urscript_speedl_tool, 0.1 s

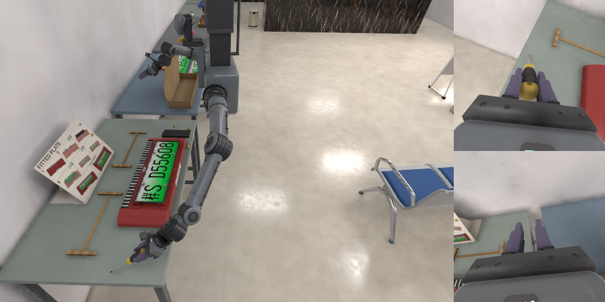R -582 772 1676, -85 53 1, 1 0 100, 26. L -346 988 503, -77 62 -16, -20 0 98, 32. Base. Camera 1100, 1 66 76, 100 -1 0

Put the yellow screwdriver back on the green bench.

speedl(in_tool([0.000, 0.000, 0.000, 0.00, 0.00, 0.00]), a=5) # right
rq_move(185) # right
speedl(in_tool([-0.083, 0.003, 0.025, 0.00, 0.00, 0.00]), a=5) # left
rq_move(176) # left
set_base([0.000, 0.000, 0.00])
